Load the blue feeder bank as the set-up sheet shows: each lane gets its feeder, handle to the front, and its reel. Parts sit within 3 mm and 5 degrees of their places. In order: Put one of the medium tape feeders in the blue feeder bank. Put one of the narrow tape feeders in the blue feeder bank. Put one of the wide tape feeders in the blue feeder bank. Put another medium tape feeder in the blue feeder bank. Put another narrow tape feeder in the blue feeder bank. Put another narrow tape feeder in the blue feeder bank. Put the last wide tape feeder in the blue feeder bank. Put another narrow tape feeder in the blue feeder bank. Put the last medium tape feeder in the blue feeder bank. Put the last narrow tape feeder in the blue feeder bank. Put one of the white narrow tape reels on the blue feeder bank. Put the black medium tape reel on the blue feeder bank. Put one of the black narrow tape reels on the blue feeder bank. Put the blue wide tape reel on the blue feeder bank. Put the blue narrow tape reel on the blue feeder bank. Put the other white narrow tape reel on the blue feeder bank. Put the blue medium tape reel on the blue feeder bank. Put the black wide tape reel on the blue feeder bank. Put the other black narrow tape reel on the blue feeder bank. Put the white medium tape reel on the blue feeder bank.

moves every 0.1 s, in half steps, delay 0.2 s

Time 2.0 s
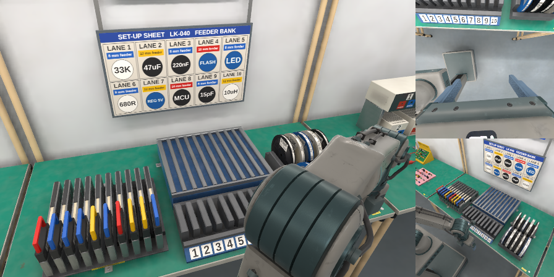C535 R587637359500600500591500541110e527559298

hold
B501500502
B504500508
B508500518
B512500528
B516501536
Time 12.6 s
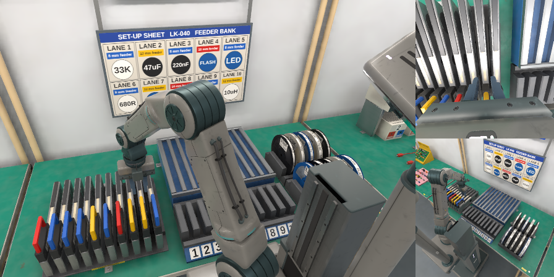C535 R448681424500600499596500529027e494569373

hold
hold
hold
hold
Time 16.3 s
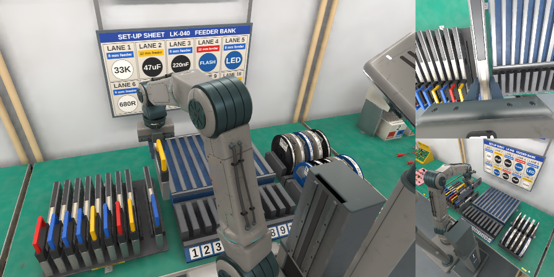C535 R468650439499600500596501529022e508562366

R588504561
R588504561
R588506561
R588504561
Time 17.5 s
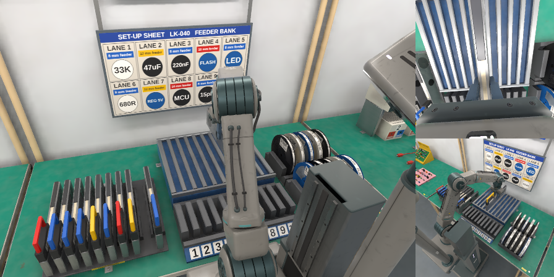C535 R525658479499600500596501529022e519574394

R588504561504502501500e545542554
R588504560504502501500e544544552
R581504558504500501500
R567502550504500501500
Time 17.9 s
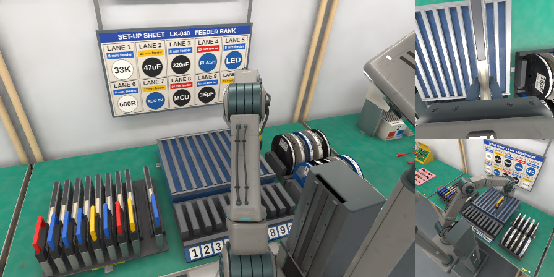C535 R542660490498600502596501529022e525581403

R552500538504500501500
R528494519504500501500
hold
hold
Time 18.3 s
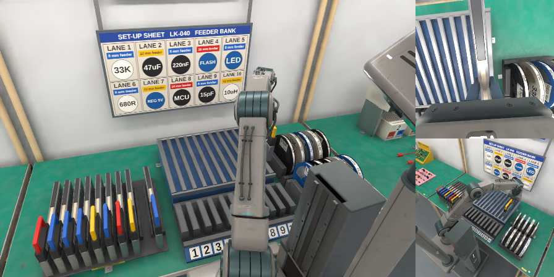C535 R556662500497600505596501529022e534591413

hold
hold
hold
hold
hold
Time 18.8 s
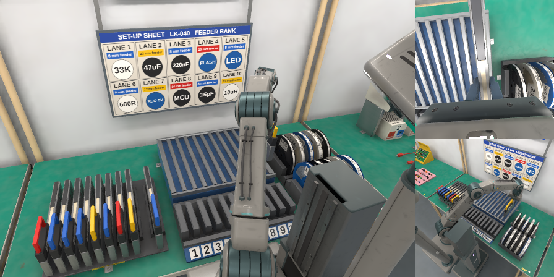C535 R556661500498600506596501529022e534591413

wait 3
R499492496
hold
hold
R501492497
hold
R501496497
R499518496
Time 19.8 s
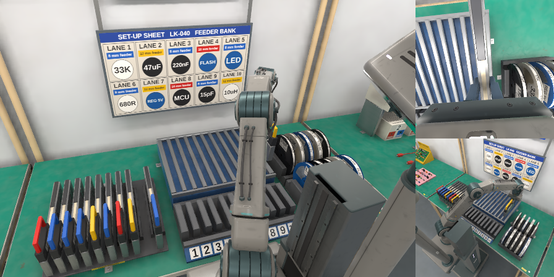C535 R556661500498600506596501529022e534590412

R496544495497500499500
R496560495
R499558496
R501550496
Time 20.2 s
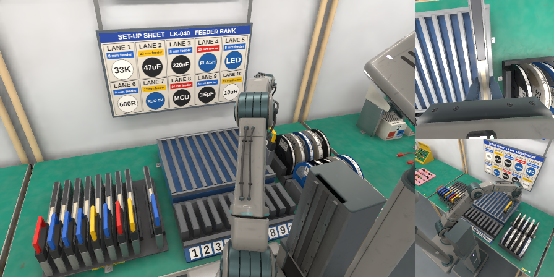C535 R555671500498600505596500529022e534592414

R501540496
R501522491497500499500
R502506489
R503496490497502497500
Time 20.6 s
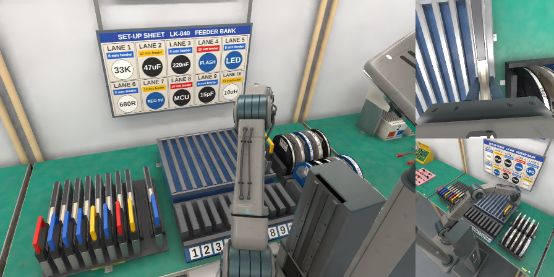C535 R556681499498600505596500529022e534595416

R502500495493502498500
R501504497490500497500
R501504497
R501498497496500499500
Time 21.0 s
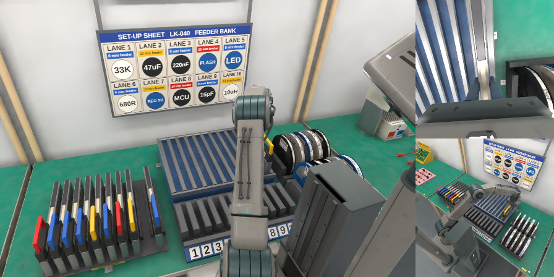C535 R556682499500600501596500529022e533597417

hold
hold
hold
R501500496499502498510
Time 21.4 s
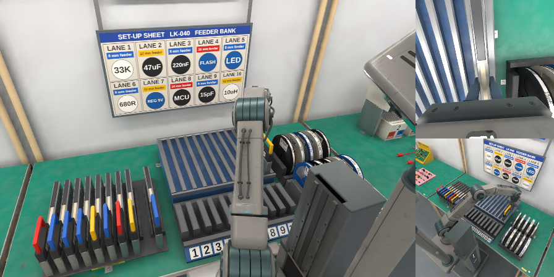C535 R556683499500600500596500529022e533598418

R501500496499502498505
hold
hold
hold
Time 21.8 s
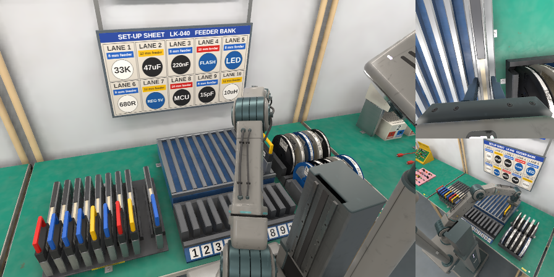C535 R556683499500600500596500528027e533598418

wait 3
R500498500
R500492500
R500462500
R500426500
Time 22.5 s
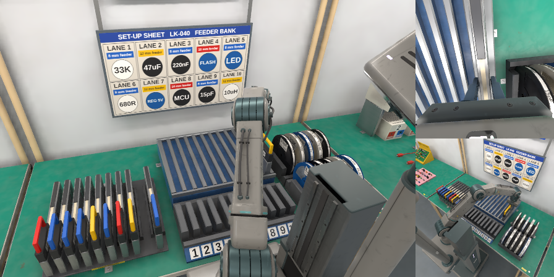C535 R556683499500600500596500528027e533598418

R497400499
R492396495
R468416476
R439446456500500500509
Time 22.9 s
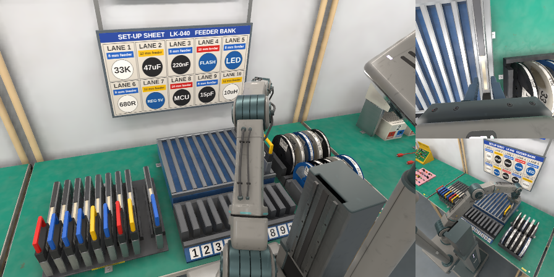C535 R555666499500600500596500528027e532593414

R419482442
R413510436
R412522434
R412524434
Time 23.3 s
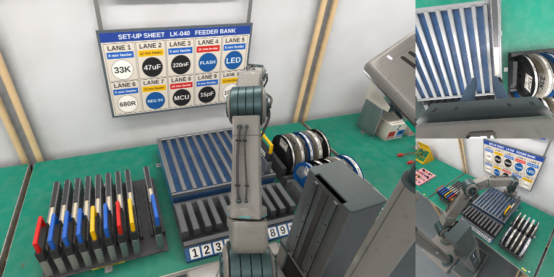C535 R542658489501600500596499528036e524580403

R412526434
R412526434
R410524435
R411524437
